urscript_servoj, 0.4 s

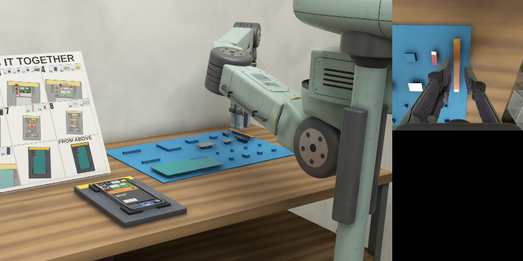R joints 10 102 92 51 80 96 127, 765 -397 46, 0 0 -100, -15 -99 0, 23. Torso joints 618. Base. Camera -332 943 477, 67 -70 -26, -72 -69 3
servoj([0.1812, 1.7729, 1.5973, 0.8956, 1.3984, 1.6800, 2.2112])
rq_move(207)
set_torso([0.618])
set_base([0.000, 0.000, 0.0000])

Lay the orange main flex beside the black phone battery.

servoj([0.1689, 1.7690, 1.5941, 0.9138, 1.3974, 1.6704, 2.2051])
